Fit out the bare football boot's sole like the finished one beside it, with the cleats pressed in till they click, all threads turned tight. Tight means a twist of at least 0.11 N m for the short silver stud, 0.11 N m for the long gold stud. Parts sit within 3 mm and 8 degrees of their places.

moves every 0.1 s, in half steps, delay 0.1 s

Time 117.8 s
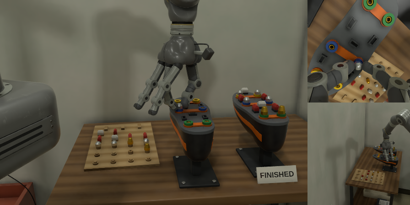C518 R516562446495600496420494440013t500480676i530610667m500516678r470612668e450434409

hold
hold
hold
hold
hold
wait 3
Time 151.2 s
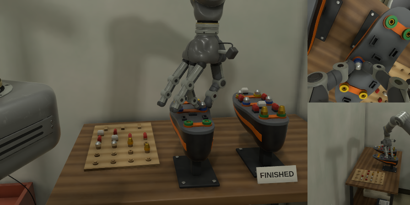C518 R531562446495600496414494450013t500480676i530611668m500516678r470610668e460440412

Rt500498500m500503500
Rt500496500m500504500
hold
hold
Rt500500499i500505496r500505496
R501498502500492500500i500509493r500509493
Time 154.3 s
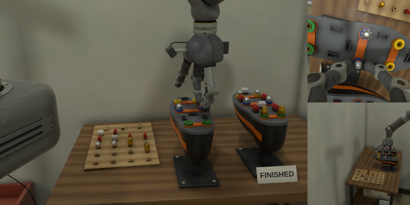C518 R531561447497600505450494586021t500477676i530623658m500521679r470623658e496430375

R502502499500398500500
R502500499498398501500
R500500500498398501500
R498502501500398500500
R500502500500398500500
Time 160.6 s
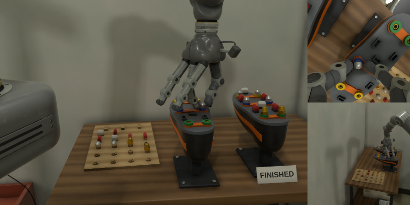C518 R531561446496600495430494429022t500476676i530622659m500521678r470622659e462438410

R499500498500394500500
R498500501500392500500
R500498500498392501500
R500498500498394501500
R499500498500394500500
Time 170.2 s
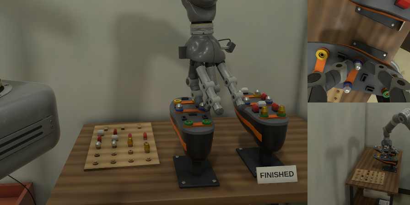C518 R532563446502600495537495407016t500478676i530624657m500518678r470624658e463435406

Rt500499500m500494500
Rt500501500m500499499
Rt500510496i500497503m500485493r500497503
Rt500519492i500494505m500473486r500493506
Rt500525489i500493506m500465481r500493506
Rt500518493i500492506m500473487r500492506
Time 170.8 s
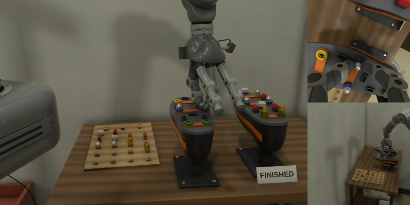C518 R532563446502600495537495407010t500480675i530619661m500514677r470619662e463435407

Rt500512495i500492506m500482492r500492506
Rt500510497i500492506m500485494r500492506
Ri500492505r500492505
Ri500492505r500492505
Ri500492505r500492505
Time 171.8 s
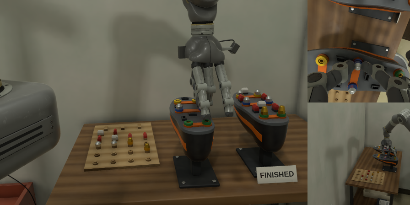C518 R532563446500600495499495400011t500480676i530597675m500515678r470599675e461437410

R500500500500572500500t500517493m500476489r500499500
R500500500500570500500t500519492m500472486
R500500500500566500500t500517493i500499501m500474488r500498500
R500500500500562500500t500514494i500499501m500478490r500497501
R500500500502560499500t500510496i500498501m500484494r500496502
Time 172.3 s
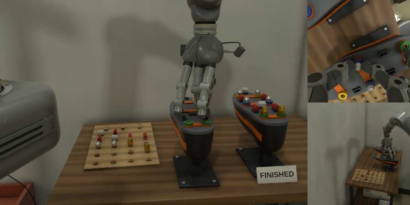C518 R532563446497600496439495421011t500480675i530595677m500515678r470596676e457442415

R500500500502556499500t500511496m500483493
R500500500500552500500t500514494i500500499m500479490r500499500
R500500500500550500500t500516493i500501499m500475488
R500500500500548500500t500519492m500471486
R500500500500544500500t500521491m500468483r500501500
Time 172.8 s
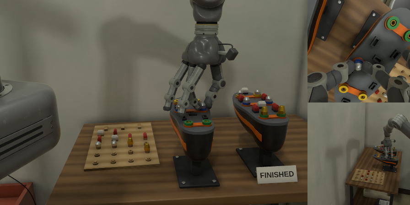C518 R532563446496600498410495456011t500480675i530594676m500515678r470593677e453446418

R499500503500540500500t500523490m500465481
R499500505500528500500
Rt500521490
hold
hold
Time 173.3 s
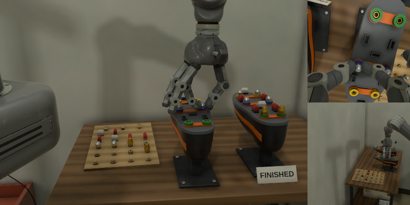C518 R532563445495600498402495480010t500482675i530594676m500515678r470594677e452448419

Rt500515494m500474488
Rt500504498m500492497
Rt500499500m500501500
Rt500498500m500502500
Rt500497500m500502500
Rt500496500m500503500
R500500500500500500500i500502499m500503500r500502499
R499500498
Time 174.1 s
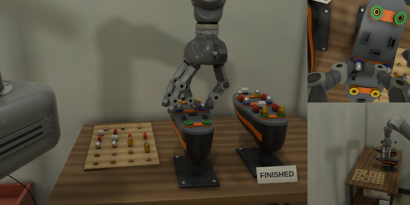C518 R531563447495600499402495480019t500477675i530594676m500520678r470594677e452448419

Ri500514493m500502499r500515492
Ri500520489r500517491
R500496500m500501500r500516490
R500480500i500514490r500515489
R497464502500496500500t500500501i500512491r500513490e485486495
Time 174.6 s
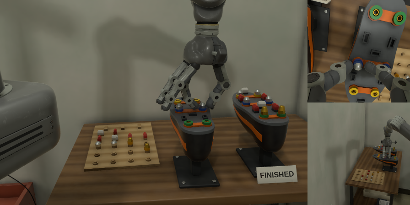C518 R531561446495600499402495480023t500476675i530615665m500522678r470614665e451447419

R481460507500478500500e474484494
R463466512500456500500i500505496r500505496
R440478521500432500500i500502498
R427488526498414501500
R419492528498406501500
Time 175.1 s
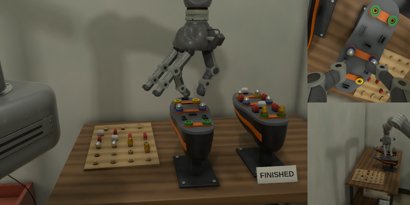C518 R519553450497600497424495436023t500476676i530624657m500522678r470624657e443438414

R418492529498406501500
R418490526498406501500
R419490528498406501500
R419492528498406501500
R419496528498406501500
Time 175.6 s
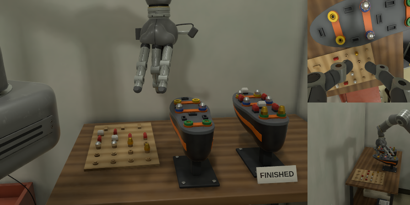C518 R497551458501600494505494400023t500476676i530625657m500522678r470624657e435429406

R426510524498406501500
R436528521500406500500
R448548518500406500500
R455564514498406501500
R457572513499406503500
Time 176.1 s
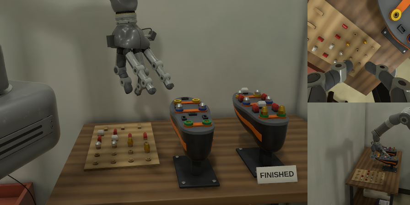C518 R480561464506600496582493443023t500476676i530625657m500522678r470624657e434427404

R460574514501406502500
R460574511500408500500
R460572511500410500500
R465566511501416502500
R473558509501430502500
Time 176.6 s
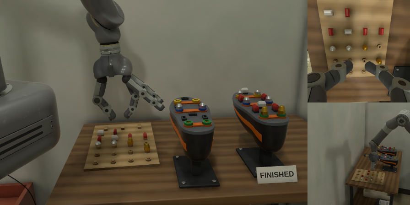C518 R470579467507600500598493520023t500476676i530625657m500522678r470624657e441434411

R484548505503460501500
R494536501503486501500
R497518499
R500504500500500500500
hold
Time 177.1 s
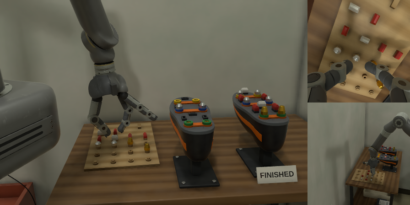C518 R467589468506600503589493545023t500476676i530625657m500522678r470624657e443438414

R502500499
R502500499
hold
R500508500
R499520498
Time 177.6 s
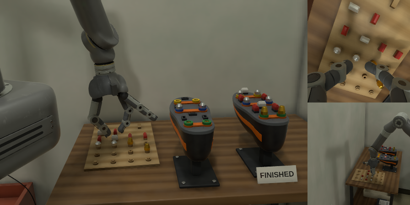C518 R467589468506600503589493545023t500476676i530625657m500522678r470624657e443439414

R499530498
R499536498
R499532498
R500524500
R500514500
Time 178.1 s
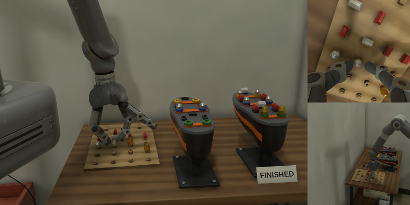C518 R466597468506600502589493545023t500476676i530625657m500522678r470624657e444444418

hold
R499500498501500502500
Rt500506500m500495500
R502500499
Rt500506500m500495500
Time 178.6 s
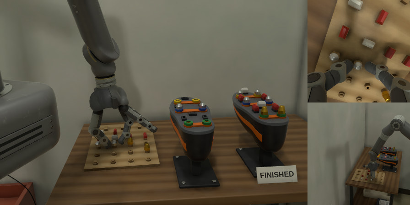C518 R467598468506600503589494545016t500479676i530625657m500519678r470624657e445444418

Rt500501500m500495500
Rt500502499m500499499
Rt500504498i500497503m500495498r500498501
Ri500493506m500496498r500496504
Ri500493506r500495504
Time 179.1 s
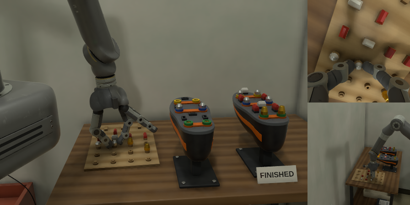C518 R466598468505600503589494545013t500480676i530623658m500517678r470623659e445444418

Ri500493505r500492506
Ri500494505
Ri500494504r500493505
R500496500
R500480500
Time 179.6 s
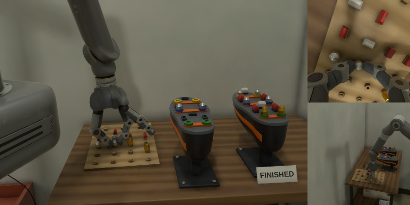C518 R466598468505600503589494545013t500481676i530613667m500517678r470613666e445444418

R503462501500494500500
R509448499500478500500
R518446499500460500500i500499501r500499501
R530446496500434500500
R539450496500414500500
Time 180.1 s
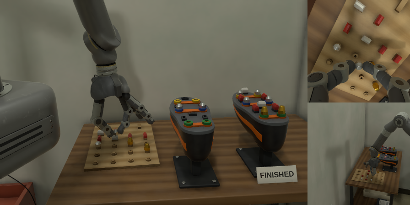C518 R469586468505600504576493564013t500481676i530611667m500518678r470612667e450435410

R544448496500408500500
R542448497498408501500
R540450498498408501500
R540452498500410500500
R540452498500412500500
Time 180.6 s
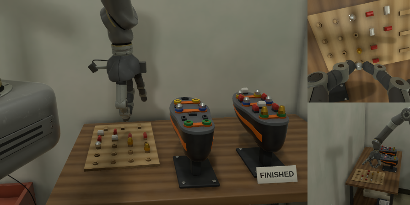C518 R480572467500600507499493600013t500481676i530610668m500518678r470611668e468428398

R539452496498414501500
R537454497498414501500
R537454497500414500500
R538456499500414500500
R540460498500414500500
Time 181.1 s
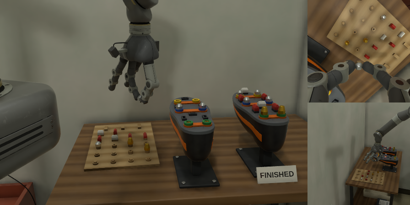C518 R492558466495600504420494559013t500481676i530610668m500518678r470611668e481427387

R543468498500416500500
R549480497498416501500e560528477
R553494495498412501500e587550471
R562502495500410500500e600568465
R564504495500410500500e590572469
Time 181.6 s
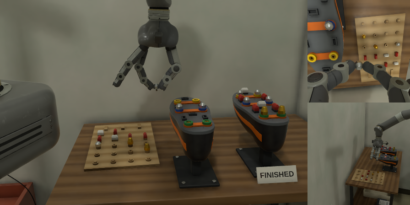C518 R506553465494600499402493480013t500481676i530610668m500518678r470611668e500437379

R558506497500418500500e557556483
R545514497500434500500e529534497
R523526500499464498500e515524505
R507530500e507516508
R500518500502498499500
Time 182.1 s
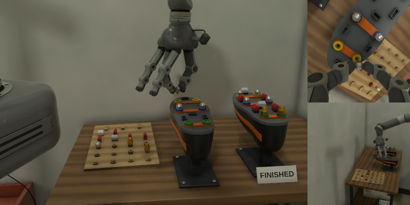C518 R516557464495600495423493437013t500481676i530610668m500518678r470611668e509447378

R497504499
hold
hold
R499510503
R500518504
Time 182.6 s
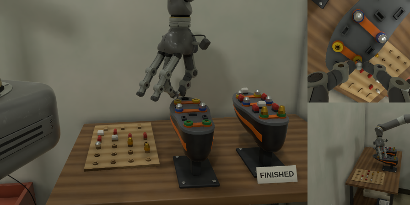C518 R516559464495600496423494436013t500481676i530610668m500518678r470611668e509448378

R500518504497500499500
R501512502
hold
hold
R499502498501528502500
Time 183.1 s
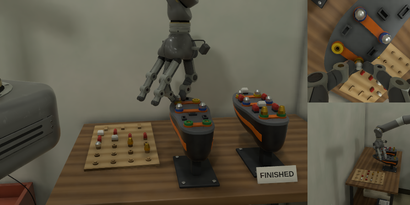C518 R516562465495600495423493436013t500481676i530610668m500517678r470611668e509449380

R498502497500560500500
R498502497500584500500e469464511
R496502498500598500500e440444528
R496502498500604500500e424442537
R497500499500606500500e433454532
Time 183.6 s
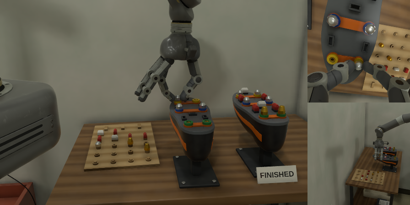C518 R516562465494600499400494500013t500480676i530610668m500517678r470611668e498439385

R497500499500604500500
R497500499500604500500
R497500499500604500500
R497500499500604500500
R497500499500604500500
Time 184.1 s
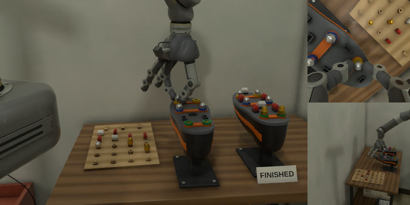C518 R516562464497600505454494589013t500480676i530610668m500517678r470611668e488433389

R497500499500602500500
R497500502499602498500
R497500502499604498500
R498500501502604499500
R498500501502606499500
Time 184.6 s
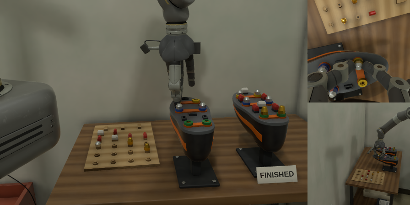C518 R516562464503600505549494587013t500480676i530610668m500517678r470611668e476430395

R498500501500608500500
R499500503499608498500
R499500503499608498500
R499500503500608500500
R501500502500606500500
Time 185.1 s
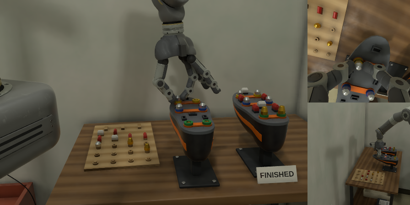C518 R516562464506600500600494502013t500480676i530610668m500517678r470611668e465432403

R500500500499606498500
R500500500499608498500
R500500500501608497500
R500500500501608497500
R500500500500608500500
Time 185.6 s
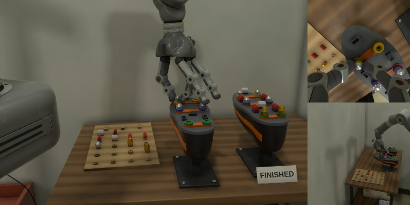C518 R516562464504600495561493421013t500480676i530610668m500517678r470611668e455437411

R502500499500606500500
R502500499500606500500e483522519
R499500498499606498500
R499500498500608500500
R500500500500598500500
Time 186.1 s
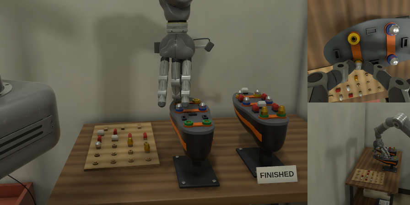C518 R516562464498600494463493407013t500480676i530610668m500517678r470611668e449444417

R499500498500578500500
R499500498500552500500
R499500498500522500500
hold
R499500498500500500500
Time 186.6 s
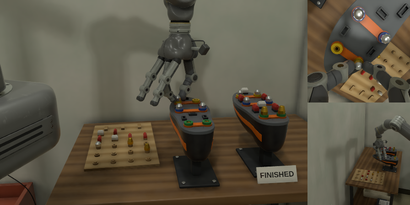C518 R516562464495600496422494438014t500480676i530610668m500517678r470611668e447446419

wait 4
Rt500502499m500498499
Rt500501500m500499500
Rt500498500m500502500
Rt500497500m500503500
hold
hold
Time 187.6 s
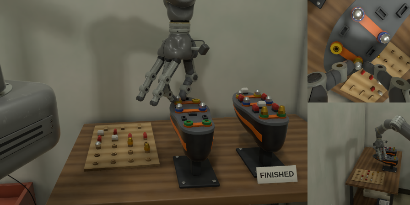C518 R516562464495600496422494438018t500478676i530610668m500519678r470611668e446446419

R502498499500484500500
R502496499500458500500
R500494500500432500500i500501499r500501499
R500496500498410501500i500507495m500501500r500507495
R500498500498396501500i500510493r500509493
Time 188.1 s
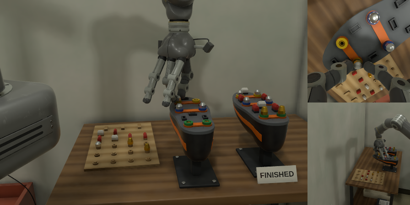C518 R516561464497600493460493409020t500477676i530612667m500520678r470613666e449443417

R503500501500392500500
R500500500501392502500i500505496r500505496
R499500498500394500500i500503497r500504496
R500498500500392500500i500503497r500504497
R498498501500392500500i500503497
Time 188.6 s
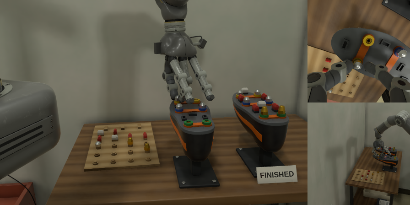C518 R516561464504600494559493419021t500477676i530622659m500521678r470622659e456436411

R500500500501394502500r500502498
R500500500501394502500i500502499
R502500499500394500500r500501499
R500498500500392500500r500503497
R500500500498392501500r500503497e546486467
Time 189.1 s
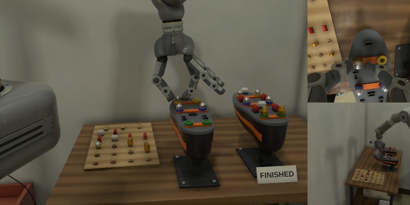C518 R516561465507600501598493520021t500477676i530625657m500521678r470621660e464431403

R500500500498394501500r500505496
R502500499501394502500r500503497
R500500500501394502500r500505496
R499498498501394502500
R499500498500396500500
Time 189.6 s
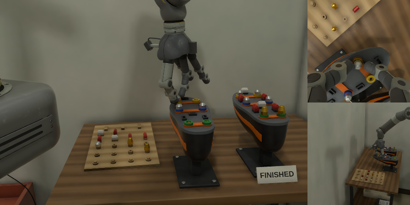C518 R516561465503600506543494590021t500477676i530625657m500521678r470624658e477429394

R502500499500398500500r500501499
R500500500498398501500
R502500499498400501500
R500500500499398503500
R500500500501398502500
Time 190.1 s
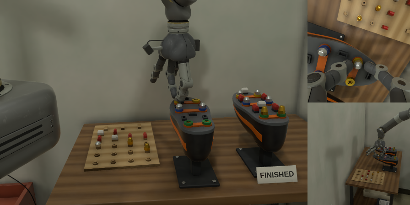C518 R516561464497600505448494585021t500477676i530625657m500521678r470625657e488432388

R500502500500398500500
R500500500500398500500
R500500500498398501500
R500500500498398501500
R500502500501398502500
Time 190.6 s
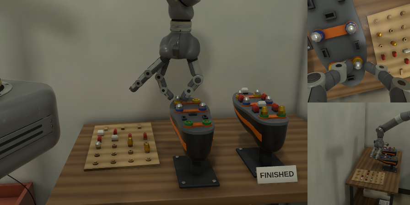C518 R516561464494600499400494504021t500477676i530625657m500521678r470625657e496438386

R500504500501400502500t500504500m500497500
R500504500500414500500t500505500m500495500
R500504500500432500500t500502500
R498502501500460500500t500499500m500495500
Rt500503499m500498499
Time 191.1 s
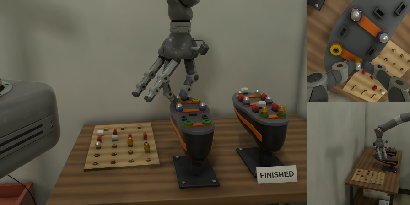C518 R516562464495600496422493437015t500478676i530625657m500517678r470625657e500441385

R498500501500498500500t500505498i500496504m500497498r500496503
Ri500494505r500494505
Ri500494505m500497499r500493506
R500498500500504500500t500504499i500495504r500492506
R500500500500526500500i500494504m500496499r500493505
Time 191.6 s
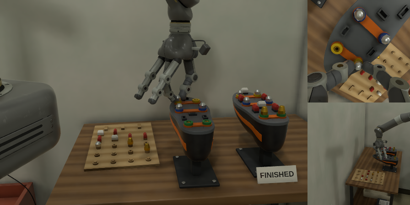C518 R516562464495600496422493437014t500480676i530618662m500517678r470617663e500441385

R499500498500552500500i500495504
R499498498500578500500i500495503r500496502
R498500501500594500500i500496503r500497502
R500500500500602500500
R499500498500602500500
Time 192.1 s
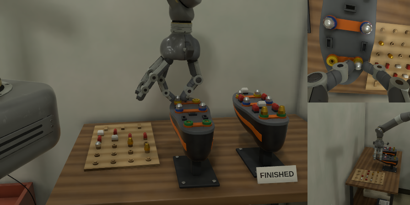C518 R516562464493600500400493507014t500480676i530611667m500517678r470611667e496438386

R499500498499602498500
R498500501499602498500
R498498501500602500500
R500498500500602500500
R500500500500602500500
